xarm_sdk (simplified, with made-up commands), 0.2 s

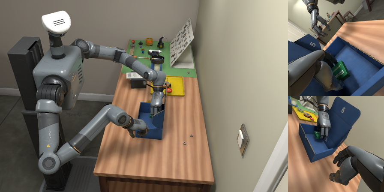R 463 -179 920, 0 8 -100, 89 45 3, 31, tips 17 23 124, 26 71 125, 6 70 125, -13 40 66. L 557 55 866, 14 -4 -99, 13 99 -2, 51, tips 17 -13 124, 27 -80 125, 6 -81 124, -13 -42 57. Base. Camera 522 -1127 1893, -3 80 -61, 100 5 3
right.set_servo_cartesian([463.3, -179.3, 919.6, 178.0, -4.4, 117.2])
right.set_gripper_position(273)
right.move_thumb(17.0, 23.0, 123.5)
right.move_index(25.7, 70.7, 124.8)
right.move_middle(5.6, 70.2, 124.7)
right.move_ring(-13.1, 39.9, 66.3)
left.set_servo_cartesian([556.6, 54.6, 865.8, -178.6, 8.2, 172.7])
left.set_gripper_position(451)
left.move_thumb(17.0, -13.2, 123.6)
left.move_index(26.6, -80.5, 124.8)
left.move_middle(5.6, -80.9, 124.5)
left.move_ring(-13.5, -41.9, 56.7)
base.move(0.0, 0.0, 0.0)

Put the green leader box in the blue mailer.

right.set_servo_cartesian([463.0, -179.5, 919.7, 178.0, -4.4, 117.2])
right.set_gripper_position(277)
right.move_thumb(17.1, 22.4, 123.9)
right.move_index(25.7, 70.4, 125.0)
right.move_middle(5.6, 70.4, 124.7)
right.move_ring(-13.3, 40.1, 65.7)
left.set_servo_cartesian([558.9, 55.0, 850.8, -177.9, 8.4, 172.7])
left.set_gripper_position(319)
left.move_thumb(17.1, -20.6, 123.5)
left.move_index(26.7, -76.4, 124.7)
left.move_middle(5.6, -75.9, 123.7)
left.move_ring(-13.3, -41.2, 57.5)
base.move(0.1, 0.0, 0.0)
